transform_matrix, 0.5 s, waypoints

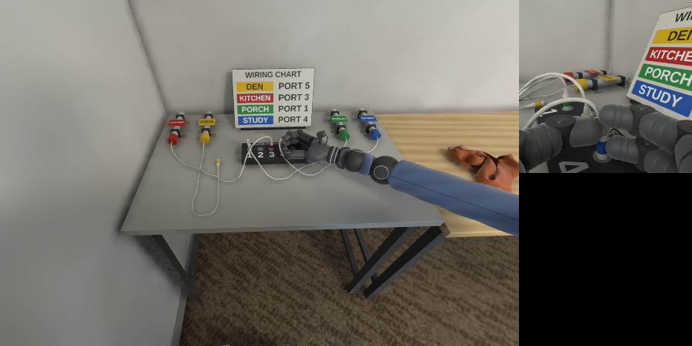R 817 -46 66, 42 91 -7, 91 -42 -5, 0, tips 0 -14 159, 15 3 160, -15 11 160. Camera 134 -2 621, 68 4 -73, 6 -100 0
matrix: 0.076 0.906 0.415 0.817 0.043 -0.419 0.907 -0.046 0.996 -0.051 -0.071 0.066; gripper: 0.000; thumb: 0.000 -0.014 0.159; index: 0.015 0.003 0.160; middle: -0.015 0.011 0.160

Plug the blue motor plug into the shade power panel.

matrix: 0.078 0.906 0.416 0.817 0.044 -0.420 0.907 -0.046 0.996 -0.052 -0.073 0.061; thumb: 0.000 0.001 0.150; index: 0.015 -0.008 0.153; middle: -0.015 -0.002 0.154
